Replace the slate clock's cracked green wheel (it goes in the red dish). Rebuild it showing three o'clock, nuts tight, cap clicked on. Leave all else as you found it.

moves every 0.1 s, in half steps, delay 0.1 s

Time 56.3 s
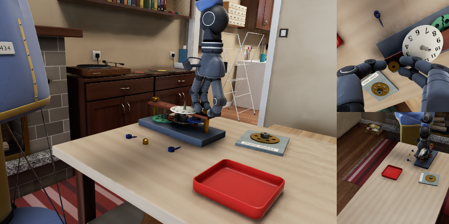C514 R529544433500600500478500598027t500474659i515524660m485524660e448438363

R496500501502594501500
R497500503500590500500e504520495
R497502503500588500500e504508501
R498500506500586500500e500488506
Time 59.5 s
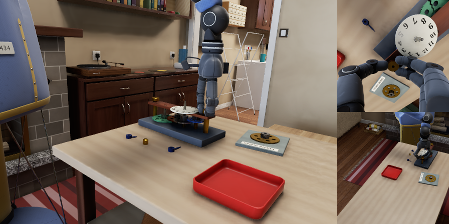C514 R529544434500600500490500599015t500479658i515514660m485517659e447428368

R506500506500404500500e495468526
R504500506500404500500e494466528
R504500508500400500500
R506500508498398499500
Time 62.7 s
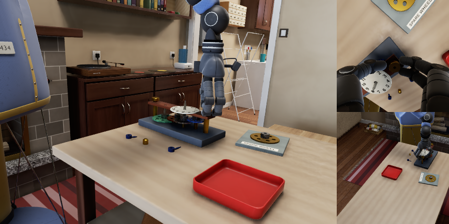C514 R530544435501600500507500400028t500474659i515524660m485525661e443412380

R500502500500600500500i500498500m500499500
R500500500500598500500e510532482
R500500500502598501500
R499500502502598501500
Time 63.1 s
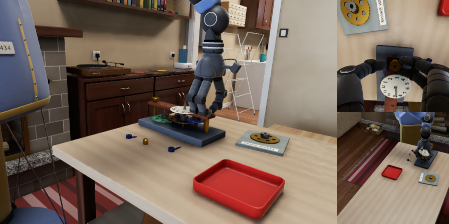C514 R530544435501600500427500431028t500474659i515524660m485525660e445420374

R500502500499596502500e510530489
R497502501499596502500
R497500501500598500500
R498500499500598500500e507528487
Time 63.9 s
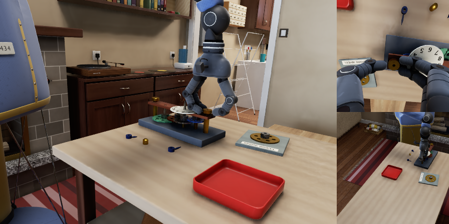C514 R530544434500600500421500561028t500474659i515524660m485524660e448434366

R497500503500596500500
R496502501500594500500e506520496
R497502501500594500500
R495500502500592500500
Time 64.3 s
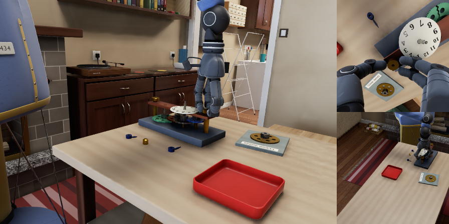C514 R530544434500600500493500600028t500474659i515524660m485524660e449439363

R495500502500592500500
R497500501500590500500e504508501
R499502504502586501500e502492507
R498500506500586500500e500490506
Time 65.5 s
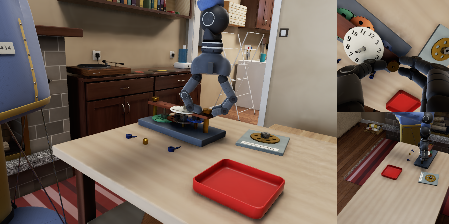C514 R529544434500600500599500485028t500474659i515524660m485524660e450445362

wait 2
Rt500505500i500495500m500495500
hold
Ri500495500m500495500
Rt500498500i500495500m500495500
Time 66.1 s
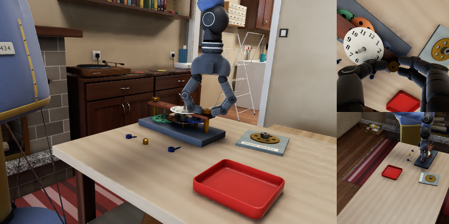C514 R529544435500600500599500485022t500477659i515521660m485521660e450445362

Ri500495501m500499500
Ri500495500
Ri500495500
Rt500503499i500499499m500498499
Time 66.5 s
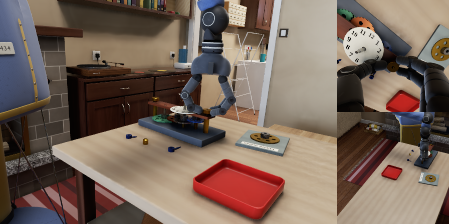C514 R529544435500600500599500485020t500475659i515516661m485519661e450445362

Rt500505498i500498498m500496498
Rt500506498i500498498
R499500502500488500500i500496498m500496498e496482505
R499498502500466500500t500505498m500495498e494466511
R497498501500442500500
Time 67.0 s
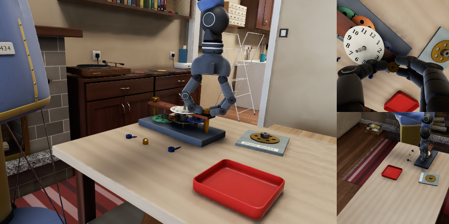C514 R529544435500600500600501493016t500477659i515514659m485518660e450444362

R498500499500420500500i500498499
R500500500500408500500t500506497i500497498
R500498500498404499500i500496498m500495498e494474511
R502498501499404497500t500507496
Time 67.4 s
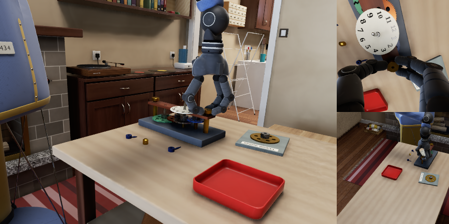C514 R529544434499600500585500553015t500477659i515513659m485517660e449439364

R502500501500404500500t500508496i500495498m500494498e495472513
R503498499500404500500
R504498501500404500500e496470518
R506498502500404500500
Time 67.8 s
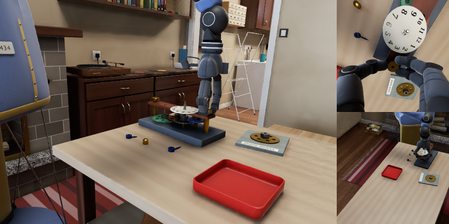C514 R529544434500600500527500596015t500478658i515513659m485516660e448433366

R506498502498404499500
R506498502498404499500e496468524
R505500504500404500500
R504500506500404500500e495466526
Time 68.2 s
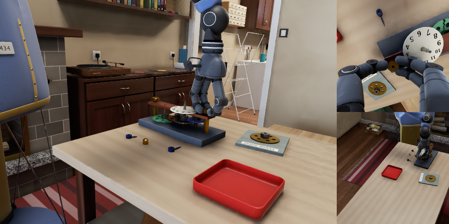C514 R529544434500600500463500593014t500478658i515514660m485516660e446426369

R504498506498402499500
R506498506498400499500
R506500508500400500500e495466532
R504500508500398500500
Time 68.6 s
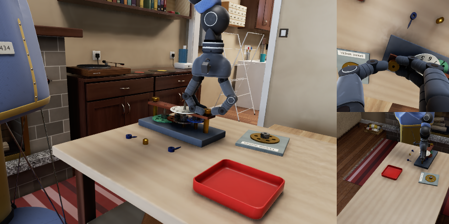C514 R530544434500600500406500533014t500479658i515516660m485516660e445419374

R503498510498398499500
R503500510498400499500
R501500509501400498500e491464537
R501500509501398498500
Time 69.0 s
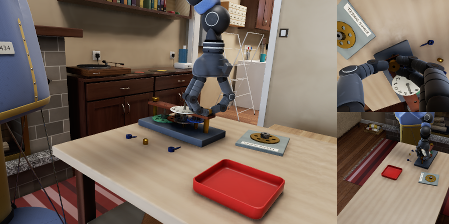C514 R530544434500600500410500457014t500480658i515516660m485517660e443412381

R499500510498398499500t500505498i500491497m500493497
R499500510500400500500i500492498
R499500508500400500500
R499500508500402500500i500491496
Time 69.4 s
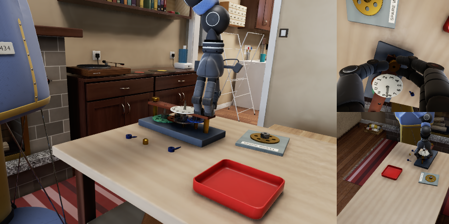C514 R530544434500600500466500406014t500480658i515516660m485517660e441404389

R499500508500406500500e496482530
R499500508501406498500e498492512
R497500508501408498500e501500503
R498500506498408499500e502502501
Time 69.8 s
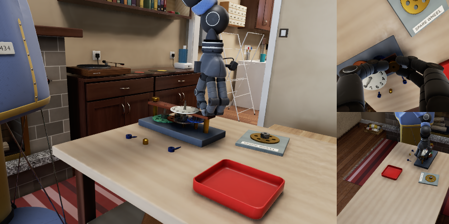C514 R529544434500600501538500407014t500480658i515515660m485517660e439400394

R500500506498426499500e503502503
R499500508500464500500
R499500508500490500500
hold
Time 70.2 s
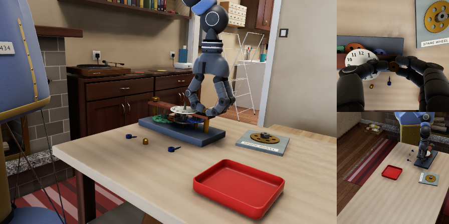C514 R529544434500600501572500431014t500479658i515515660m485517660e439400393

hold
Rt500503498i500496498m500496498e506510496
R500500506500504500500t500501500i500499500m500499500e508516488
R500500506500514500500t500499500i500501500m500501500e511524476
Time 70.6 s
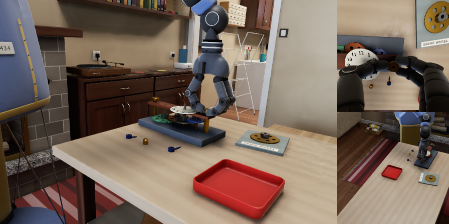C514 R529544434500600500573500432014t500479658i515515660m485517660e439400393

R499502508500530500500t500497500i500503500m500503500e514532467
R500502506499562502500t500496499i500504499m500503499e516538466
R501502504499590502500t500495500i500508500m500505500
R501502504500602500500t500498500i500508500m500504499
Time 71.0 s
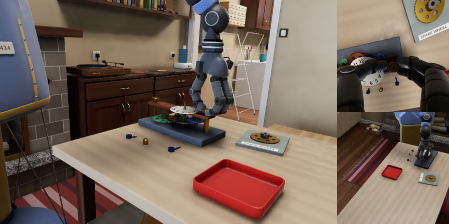C514 R530544435500600501553501415021t500476658i515518660m485522661e441406386

R499500504500604500500i500505500
R499500502500602500500i500501500
R499502502500602500500m500499500e511532481
R500502500500600500500
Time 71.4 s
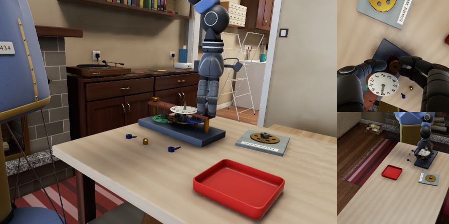C514 R530544435500600501477501403029t500474658i515525660m485525660e444415378

R499500502499598502500
R500500500499598502500
R500500500500598500500
R497502501500596500500e508530484
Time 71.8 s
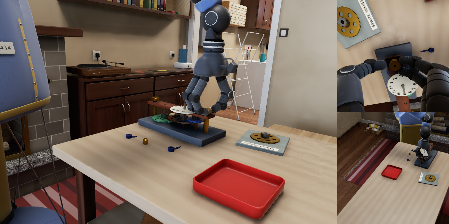C514 R530544435500600500416500446028t500474658i515524660m485525660e446422373

R497502501500596500500
R498500499500598500500
R498500499500598500500e510528491
R498502499500598500500
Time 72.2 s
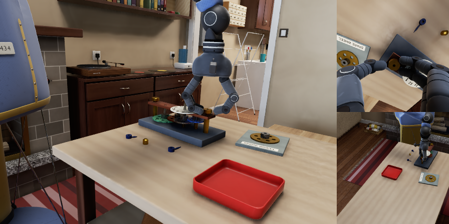C514 R530544434500600500404500528028t500474658i515524660m485525660e447429368

R499500502500596500500
R497502501499596502500e508526494
R497500501500598500500
R495500502500596500500
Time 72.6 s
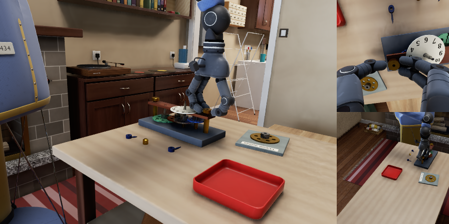C514 R530544434500600500449500586028t500474658i515524660m485524660e448435366

R496502501500594500500e506524494
R497502501500594500500
R495500502500592500500
R497500503500592500500e504518495
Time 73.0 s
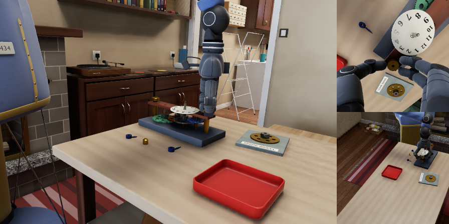C514 R530544434500600500520500598028t500474658i515524660m485524660e449441363

R497502503500590500500e502506501
R497500503500586500500e501496504
R497500503502586501500e499494502
R499500504502590501500
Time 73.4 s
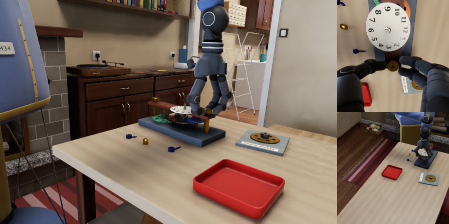C514 R529544434500600500578500563028t500474658i515524660m485524660e450443362

R499500504500592500500e502506501
R499502504500588500500e501500503
R497498503500580500500
R497500503500548500500
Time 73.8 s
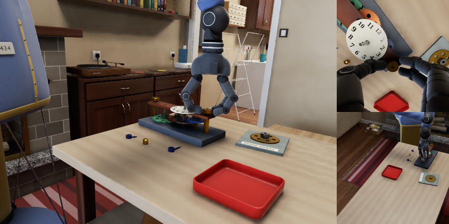C514 R529544434500600500600500500028t500474658i515524660m485524660e450444362

R497502501500516500500
hold
hold
hold
hold
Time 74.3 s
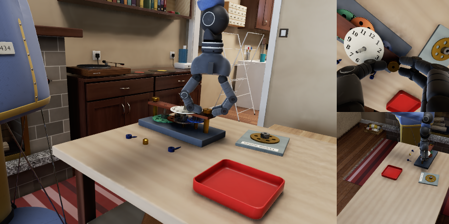C514 R529544434500600501599500485028t500474658i515524660m485524660e450445361

Rt500505500i500495500m500495500
hold
Ri500495500m500495500
Rt500498500i500495500m500495500
Ri500495500m500498500
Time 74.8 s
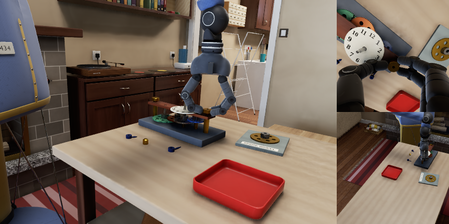C514 R529544434500600501599500485020t500477659i515519660m485520660e450445361

R499500502i500495500m500500499
Rt500502499i500499499m500498499
Rt500505498i500498498m500496498
hold
Rt500504498i500497498m500496498
R499500502498488499500t500504498e497482508
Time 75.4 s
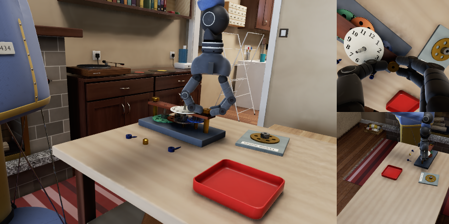C514 R529544434500600501599500485017t500477658i515516660m485518660e450445362

R499500502498466499500t500505498i500496498m500495498e493464513
R497498501500442500500
R498498499500420500500t500506498m500495498
R500500500500408500500t500507498i500496499m500494498
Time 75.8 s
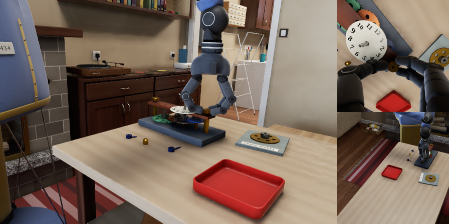C514 R529544434500600500599500511016t500478658i515515659m485518660e449440363

R500500500500404500500t500507497e496476511
R502498501500404500500i500495499m500494498
R502500501498404499500t500507497
R502500501498404499500e497472516
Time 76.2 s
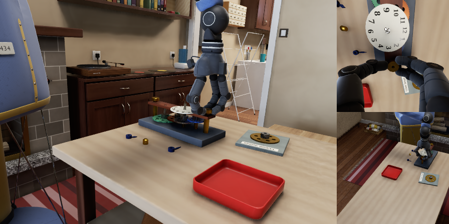C514 R529544434500600500567500574015t500478658i515514659m485517660e448436365

R504500501500404500500
R504500501500404500500e496470518
R504500501500404500500
R505500504498404499500e496468524
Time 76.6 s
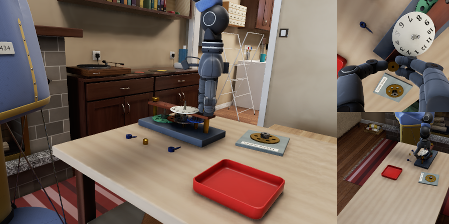C514 R529544434500600500499500600015t500478658i515514660m485516660e447430368

R505500504500404500500
R504500506500404500500e495468526
R504500506498402499500
R504500506498400499500
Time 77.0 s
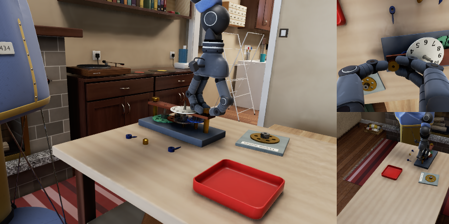C514 R530544434500600500432499573014t500479658i515515660m485516660e446423372

R504500508500400500500e494466530
R504500508500400500500
R502500507498398499500
R501500509499398497500e492466533
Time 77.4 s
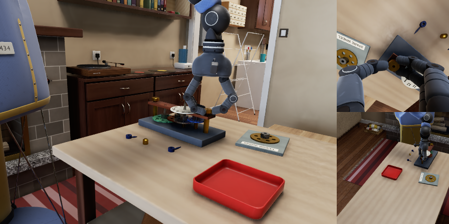C514 R530544434500600500400500504014t500480658i515516660m485517660e444415378

R501500509501400498500e492464535
R501500509500400500500e493466538
R501500509500398500500e492468540
R499500508500398500500m500492496
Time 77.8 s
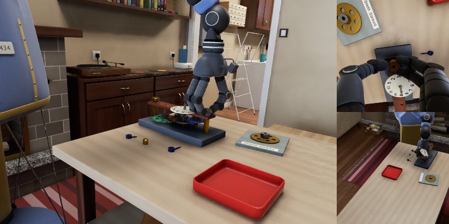C514 R530544434500600500426500433014t500480658i515517660m485517660e442407385

R499500508498400499500
R499500508501402498500
R499500508500406500500e496484524
R500500506500408500500i500492497e500496511
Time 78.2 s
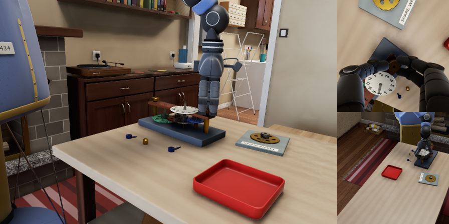C514 R530544434500600500494500400014t500480658i515516660m485517660e440401393

R500500506500408500500e501500503
R498500506500408500500i500493497e502502501
R500500506498426499500e501502503
R500500506498462499500
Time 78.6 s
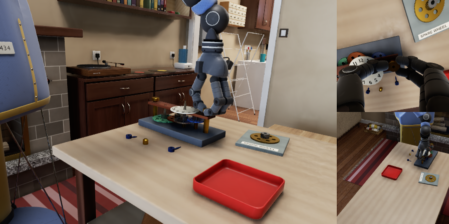C514 R529544434500600500553500415014t500480658i515516660m485517660e439400394

R499500508500490500500
hold
hold
Rt500503498i500497498m500496498e505508498
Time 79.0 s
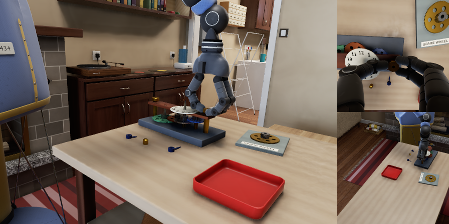C514 R529544434500600500573500432014t500479658i515515660m485517660e439400393

R499500508500504500500t500501500i500499500m500499500
R501500509500514500500t500499500i500501500m500501500e508514490
R501500509500530500500t500497500i500502500m500502500
R502502507500562500500t500496500i500504500m500503500
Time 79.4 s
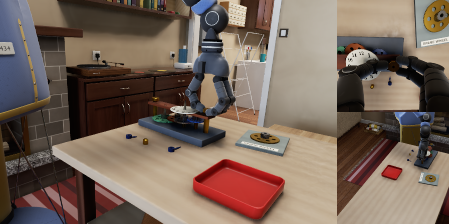C514 R529543434500600501570500428016t500479658i515516660m485518661e439401391

R502502507499590502500t500495500i500508500m500504499
R501502504499602502500t500498500m500504499
R501502503500606500500
R499502502500606500500i500501500m500500499
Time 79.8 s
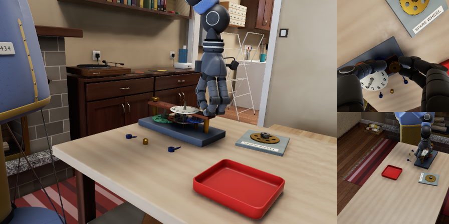C514 R530543435500600500517501402028t500474658i515523660m485525661e442407385

R499500502500604500500m500499499e512532477
R499500502500602500500m500499500
R499500502500598500500
R500502500500598500500m500499500
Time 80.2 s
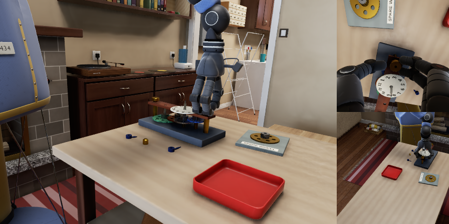C514 R530543435500600500441501419028t500474658i515524660m485525660e444415378

R500502500499598502500
R500502500499598502500e511530487
R497502501500598500500i500500499
R497500501500598500500
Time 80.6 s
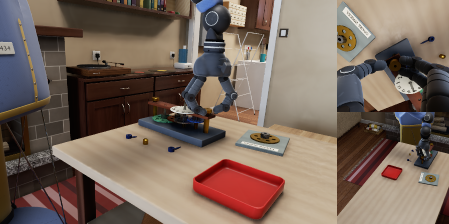C514 R531544434500600500404500473028t500474658i515524660m485525660e446423372

R497500501500598500500e508530488
R500500500500596500500
R497500501500596500500
R496502501500596500500e508526490
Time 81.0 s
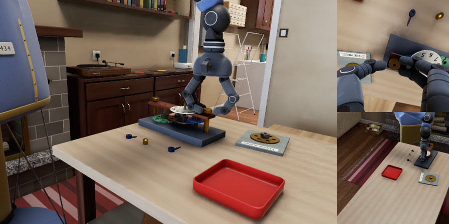C514 R531543434500600500416500555028t500474658i515524660m485525660e447430368

R496502501500596500500
R497500501500594500500
R497500501499594502500e506524494
R495502502501594503500
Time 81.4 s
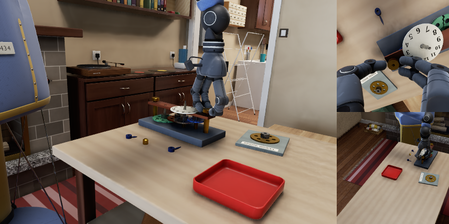C514 R530543434500600500475500597028t500474658i515524660m485525660e449436365

R497500503500592500500
R497502501500592500500e504518495
R497500503500594500500
R496498505500594500500
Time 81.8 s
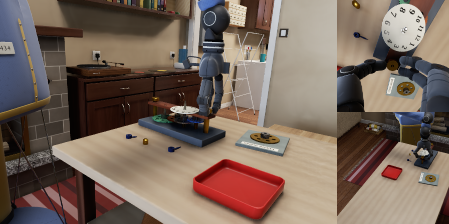C514 R530544434500600500546500589028t500474658i515524660m485525660e450441363

R497502503500590500500e503508499
R497502501500586500500
R499498504500586500500e498486506
R499502504500586500500e497482508
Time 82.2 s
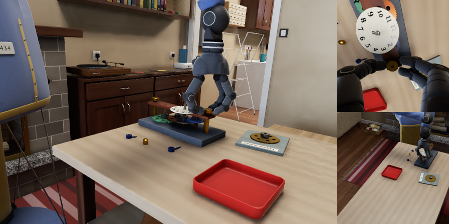C514 R530544434500600500592500539028t500474658i515524660m485525660e450444362

R498498506500582500500
R497502503500552500500
R499502502500518500500
hold
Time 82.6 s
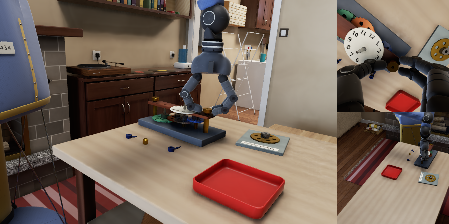C514 R530544435500600500599500484028t500474658i515524660m485525660e450443362

hold
R497500501
hold
Rt500505500i500496500m500495500
hold
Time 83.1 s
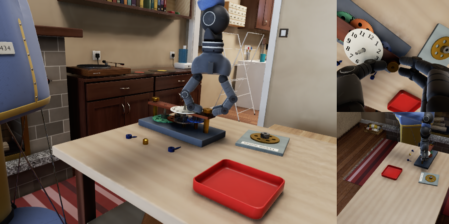C514 R530544435500600500598500483028t500474658i515524660m485524660e450444362

Rt500501500i500496500m500495500
Rt500498500i500496500m500495500
Ri500496501m500495500
Ri500496501m500501500
